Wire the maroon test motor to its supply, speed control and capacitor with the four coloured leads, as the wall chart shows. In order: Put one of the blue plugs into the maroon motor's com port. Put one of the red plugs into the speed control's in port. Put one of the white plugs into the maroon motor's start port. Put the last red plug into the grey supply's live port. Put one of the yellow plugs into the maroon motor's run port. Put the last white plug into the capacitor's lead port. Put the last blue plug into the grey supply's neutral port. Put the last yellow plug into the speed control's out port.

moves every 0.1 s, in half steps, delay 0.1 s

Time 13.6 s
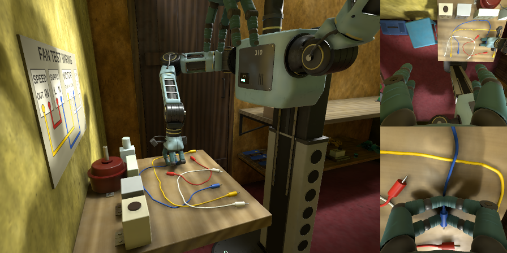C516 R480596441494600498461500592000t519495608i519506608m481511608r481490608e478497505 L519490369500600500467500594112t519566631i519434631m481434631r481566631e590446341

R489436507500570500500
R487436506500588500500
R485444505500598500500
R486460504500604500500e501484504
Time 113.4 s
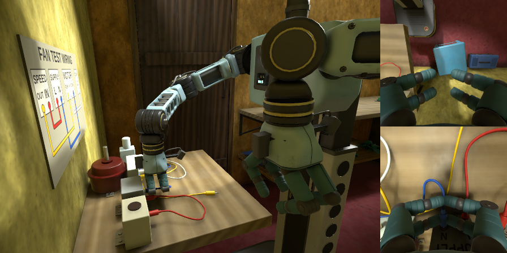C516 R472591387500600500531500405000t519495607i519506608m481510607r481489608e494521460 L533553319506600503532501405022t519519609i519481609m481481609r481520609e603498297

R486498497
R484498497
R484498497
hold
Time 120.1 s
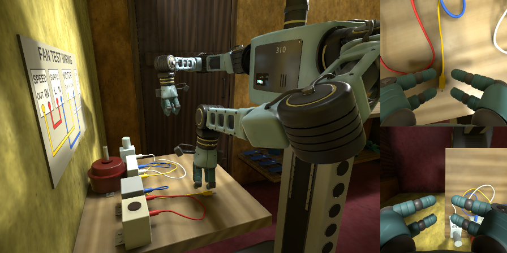C516 R478552473507600502533499406022t519481609i519519609m481520609r481481609e519498535 L506589391488599500496499600022t519519609i519481609m481481609r481520609e546521323

L503498499
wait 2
L503510497500502500500
L501524496500504500500
L502534494
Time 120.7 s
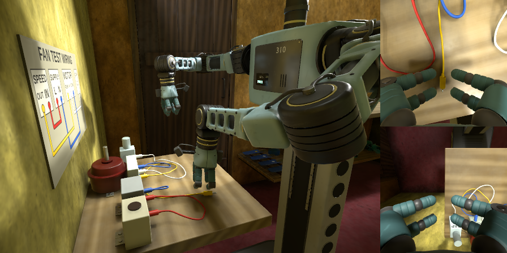C516 R478552473507600502533499406022t519481609i519519609m481520609r481481609e519498535 L506590391488599500497500600022t519519609i519481609m481481609r481520609e546522323

L501538496
L501534496500502500500
L501528498
L503516499
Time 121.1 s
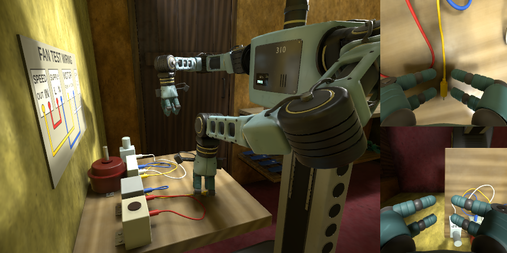C516 R478552473507600502533499406022t519481609i519519609m481520609r481481609e519498535 L506596390488599500498500600022t519519609i519481609m481481609r481520609e546524324

hold
Lm500500501r500500501
L503504499
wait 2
Lt500495500i500505500m500504501r500496501
hold
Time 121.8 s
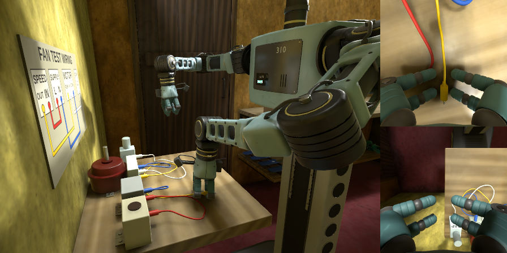C516 R478552473507600502533499406022t519481609i519519609m481520609r481481609e519498535 L506597390488599500499500600022t519519609i519481609m481481608r481519608e546524324

Lt500495500i500505500m500504501r500496501
Lt500495500i500505500m500504501r500496501
Lt500495500i500505500m500504501r500496501
Lt500495500i500505500m500504501r500496501
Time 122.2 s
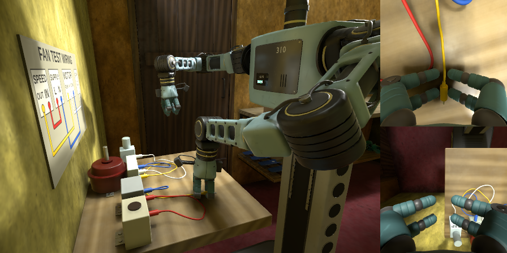C516 R478552473507600502533499406022t519481609i519519609m481520609r481481609e519498535 L506597390488599500499500600008t519512609i519487609m481486608r481514608e546524324

Lt500495500i500505500m500499501r500502501
Lt500495500i500505500r500502501
Lt500498500i500503500m500500501r500500501
Lt500498498i500505496m500505498r500494498
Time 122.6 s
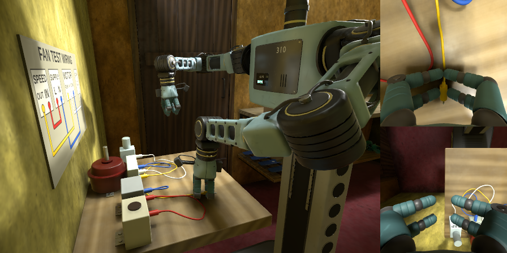C516 R478552473507600502533499406022t519481609i519519609m481520609r481481609e519498535 L506597390488599500499500600000t519506609i519492609m481487608r481513608e546524324

Lt500493494i500511490m500512493r500487493
Lt500490490i500516484m500518486r500482486
Lt500489490i500516484m500518485r500482485
Li500516485
Lt500490491r500483486
hold
L503500497
L502490494499492502500
L500474489499480502500
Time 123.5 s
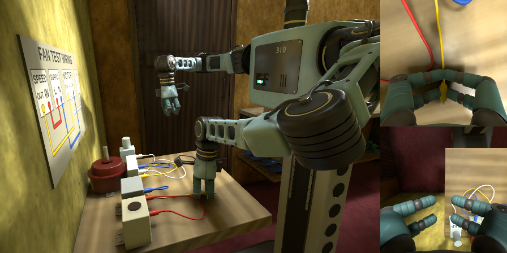C516 R478552473507600502533499406022t519481609i519519609m481520609r481481609e519498535 L506597390488599500499500600000t519505607i519495607m481489607r481511607e547524324

L495450483500464500500
R503498499 L493434477500448500500
L490432467500428500500
L489440458500412500500
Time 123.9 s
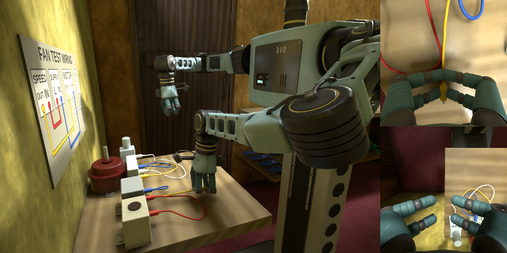C516 R478552473507600502533499406022t519481609i519519609m481520609r481481609e519498535 L505591388488599498482500598000t519505607i519495607m481489607r481511607e547523322

L491458452501400498500
L494474449501396498500
L496488450500394500500
L498498453500394500500
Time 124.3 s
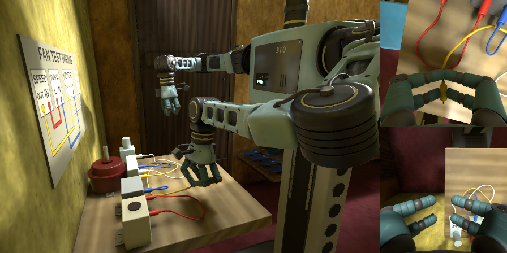C516 R478552473507600502533499406022t519481609i519519609m481520609r481481609e519498535 L503582380492599493428499569000t519505607i519495607m481489607r481511607e549522319

L501504456498394499500
L502504458500394500500
L501504460500392500500
L501504462500392500500
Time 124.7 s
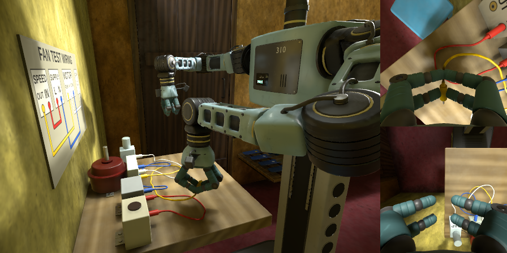C516 R478552473507600502533499406022t519481609i519519609m481520609r481481609e519498535 L503583372498599490401500514000t519505607i519495607m481489607r481511607e552525318

L502506465500392500500
L501506466500394500500
L500504470500394500500
L498504474500394500500
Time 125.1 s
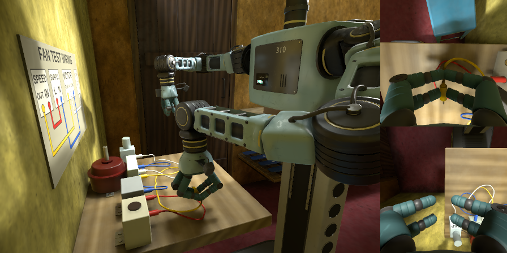C516 R478552473507600502533499406022t519481609i519519609m481520609r481481609e519498535 L503584366505599491412500453000t519505607i519495607m481489607r481511607e555527318

L498504476500394500500
L495504477500394500500
L491504478500394500500
L486506478500394500500
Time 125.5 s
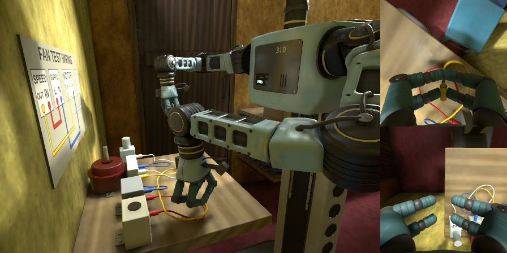C516 R478552473507600502533499406022t519481609i519519609m481520609r481481609e519498535 L502585362510599496456501410000t519505607i519495607m481489607r481511607e557530318

L474512478499396502500
L462518474499402502500
L452524475497422501500
L449528476500446500500
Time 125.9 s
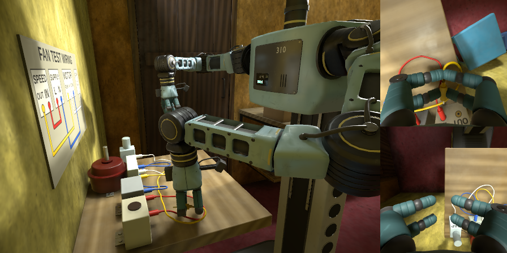C516 R478552473507600502533499406022t519481609i519519609m481520609r481481609e519498535 L497587359510599502514501401000t519505607i519495607m481489607r481511607e557532320

L454526480500472500500
L463522485499488502500
hold
hold
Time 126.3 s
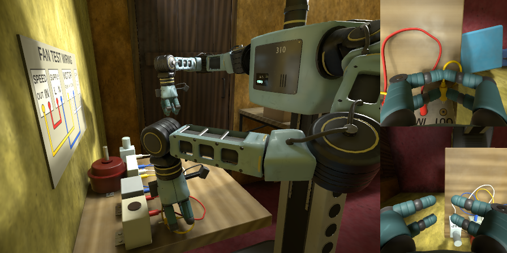C516 R478552473507600502533499406022t519481609i519519609m481520609r481481609e519498535 L489591355510599504531500405000t519505607i519495607m481489607r481511607e554533323

L499500497
hold
hold
hold
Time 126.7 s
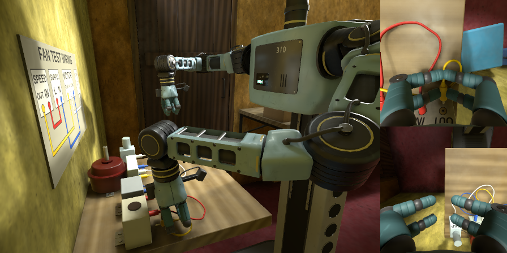C516 R478552473507600502533499406022t519481609i519519609m481520609r481481609e519498535 L488592355509600503531500405000t519505607i519495607m481489607r481511607e554533323

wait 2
L498498499499500502500
L494496498499500504500
L490496499498500506500
L491496497
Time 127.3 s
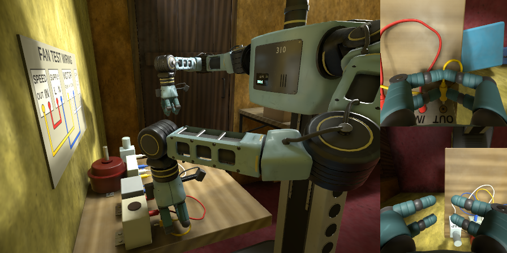C516 R478552473507600502533499406022t519481609i519519609m481520609r481481609e519498535 L487591355508600503531500405000t519505608i519495607m481489607r481511607e553533323

L491496497499500504500
L491498497
L491498497
L492500497
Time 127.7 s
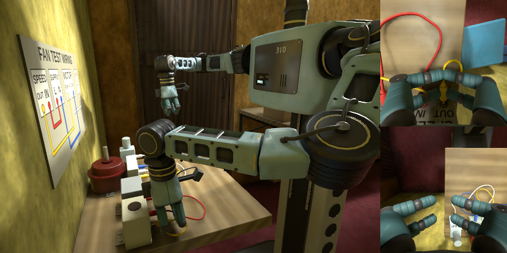C516 R478552473507600502533499406022t519481609i519519609m481520609r481481609e519498535 L485591354506600502531500405000t519505608i519495607m481489607r481511607e553532324

L495500496
hold
hold
hold
L499498497
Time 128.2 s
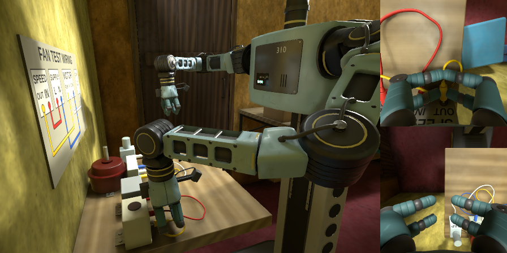C516 R478552473507600502533499406022t519481609i519519609m481520609r481481609e519498535 L485591354506600502531500405000t519505608i519495607m481489607r481511607e552532324

L495498496
L493498495
L491500495
L489500496
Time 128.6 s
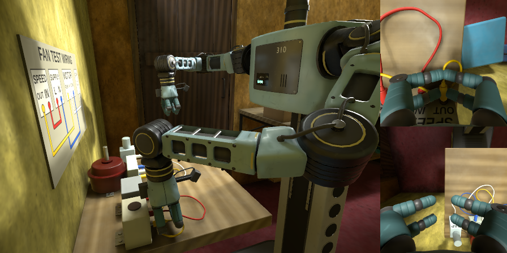C516 R478552473507600502533499406022t519481609i519519609m481520609r481481609e519498535 L484591354506600502531500405000t519505608i519495607m481489607r481511607e552532324

L489500496
L487498495
L486498493
L484500492
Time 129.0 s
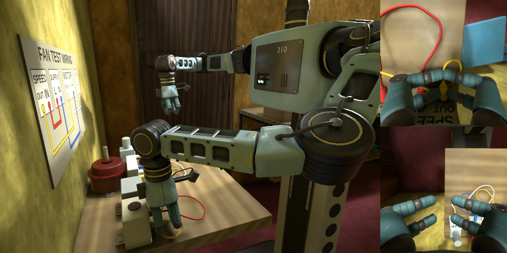C516 R479552473507600502533499406022t519481609i519519609m481520609r481481609e519498534 L483591354506600502531500405000t519505608i519495607m481489607r481511608e551532325

L486500493
hold
hold
hold
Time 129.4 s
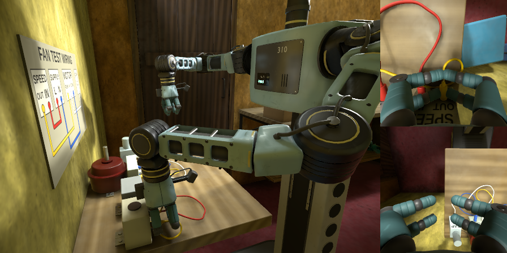C516 R479552473507600502533499406022t519481609i519519609m481520609r481481609e519498534 L482591353506600502531500405000t519505608i519495608m481489607r481511608e550531326

L493500495
L499500497
L503500499
L504500501
L504500501
hold
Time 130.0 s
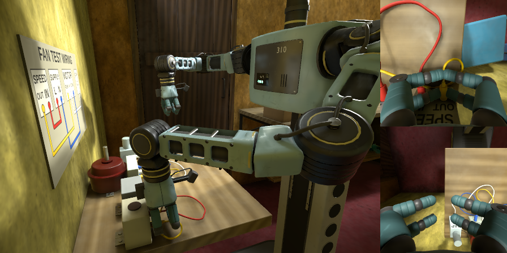C516 R478552473507600502533499406022t519481609i519519609m481520609r481481609e519498534 L482591353506600502531500405000t519505608i519495607m481489607r481511607e551532325

hold
Lt500490491i500515486m500517486
Lt500495495i500510491m500512491r500488491
Lt500506499i500497498m500501498r500499498
Lt500511501i500488501m500493501r500507501
Lt500512502i500486502m500492502r500508501
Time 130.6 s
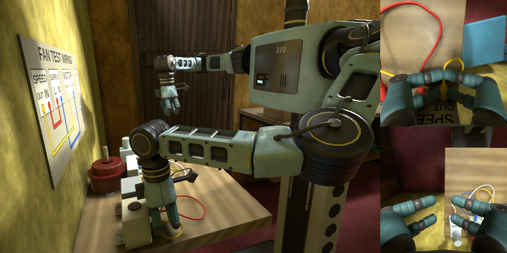C516 R478552473507600502533499406022t519481609i519519609m481520609r481481609e519498535 L482591353506600502531500405000t519508607i519494606m481488607r481512608e551532325

Lt500509502m500491502r500508501
Lm500492503r500504501
Lm500493503
L502500501m500494503
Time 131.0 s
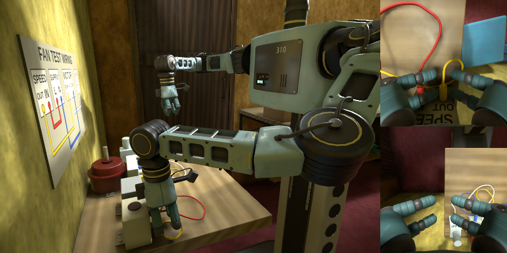C516 R478552473507600502533499406022t519481609i519519609m481520609r481481609e519498535 L483591353506600502531500405022t519519609i519481609m481482608r481520609e551532325

Lm500494503r500499500
L502498501
L504490501
L509476503
L521454507m500497502
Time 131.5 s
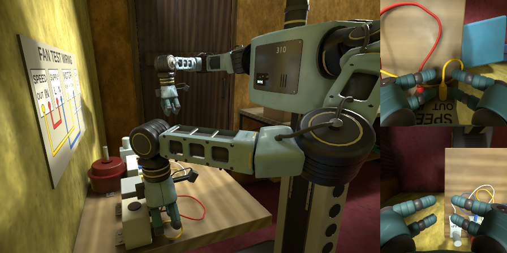C516 R478552473507600502533499406022t519481609i519519609m481520609r481481609e519498535 L483590353506600502531500405023t519519609i519481609m481478609r481519609e551531324

L534438506500500500500m500501500
L555428489m500503499
L572430470m500504499
L586434447m500503499
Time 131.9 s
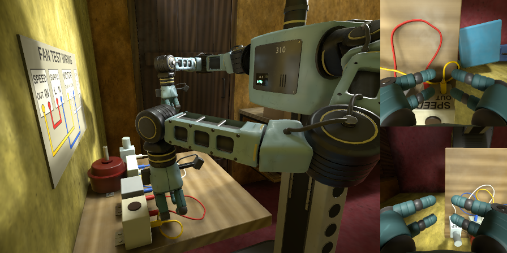C516 R478552473507600502533499406022t519481609i519519609m481520609r481481609e519498535 L488580354505600502531500405023t519519609i519481609m481478610r481519609e556529318

L591440432501498498500
L594444425
L595446421
L595446421
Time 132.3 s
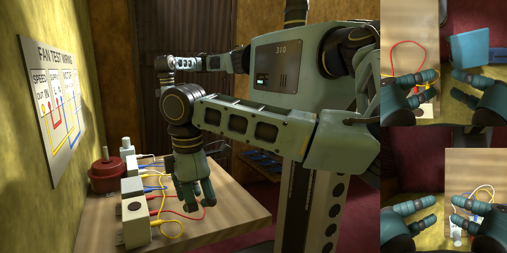C516 R478552473507600502533499406022t519481609i519519609m481520609r481481609e519498535 L503570343505600502532501405023t519519609i519481609m481481609r481519609e571524307

L597446422501498496500
L595446421
L595446423
L589448427499498497500
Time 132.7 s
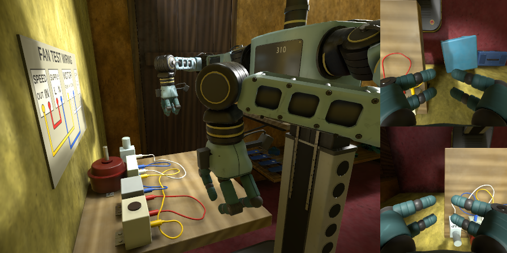C516 R478552473507600502533499406022t519481609i519519609m481520609r481481609e519498535 L519561330505600503533501406023t519519609i519481609m481481609r481519609e588515299

L582452435
L564462450
L544474465
L524486481
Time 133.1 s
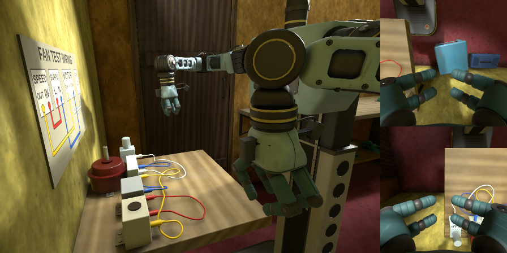C516 R478552473507600502533499406022t519481609i519519609m481520609r481481609e519498535 L531554320506600502533500406023t519519609i519481609m481481609r481519609e602503297

hold
hold
hold
hold
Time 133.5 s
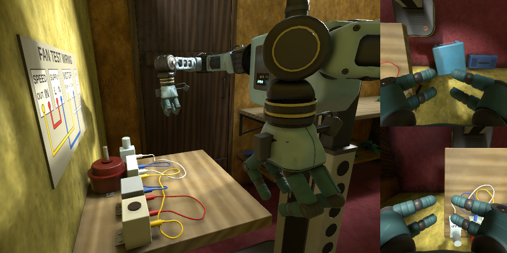C516 R478552473507600502533499406022t519481609i519519609m481520609r481481609e519498535 L533553318506600502533500406023t519519609i519481609m481481609r481519609e604502297

hold
hold
hold
hold
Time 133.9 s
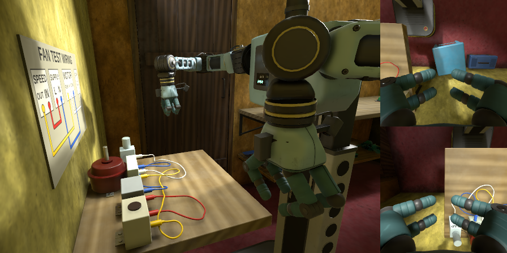C516 R478552473507600502533499406022t519481609i519519609m481520609r481481609e519498535 L533553318506600502533500406023t519519609i519481609m481481609r481519609e604502297

hold
hold
hold
hold
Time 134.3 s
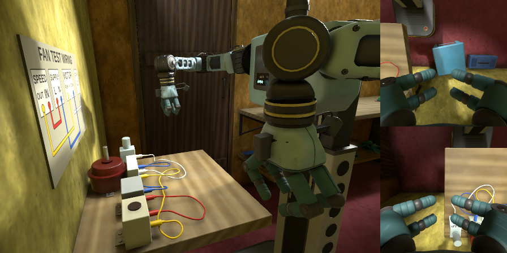C516 R478552473507600502533499406022t519481609i519519609m481520609r481481609e519498535 L533553318506600502533500406023t519519609i519481609m481481609r481519609e604502297

done
